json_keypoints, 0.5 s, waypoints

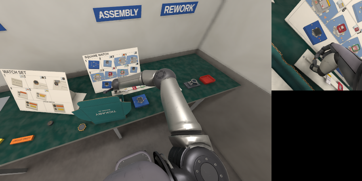R 617 -14 33, 0 8 -100, 100 0 0, 0, tips 15 29 90, 16 46 92, 5 37 54, -8 34 49. Base. Head -19 51. Camera 124 -26 615, 60 -20 -78, -32 -95 0
{"arm": {"points": [617.1, -23.3, 152.3, 607.1, -14.2, 32.6, 627.1, -14.2, 32.6], "thumb": [15.0, 29.2, 90.2], "index": [16.0, 46.5, 91.7], "middle": [5.4, 37.1, 54.4], "ring": [-8.3, 34.4, 48.8]}, "base": [0.0, 0.0, 0.000], "head": [-0.326, 0.889]}

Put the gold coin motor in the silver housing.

{"arm": {"points": [591.7, -87.8, 193.8, 581.9, -79.1, 74.1, 601.9, -79.1, 74.1], "thumb": [15.4, 33.8, 88.2], "index": [16.6, 42.3, 89.5], "middle": [5.4, 37.5, 53.8], "ring": [-8.3, 34.9, 48.3]}, "base": [-0.1, 0.0, 0.000]}
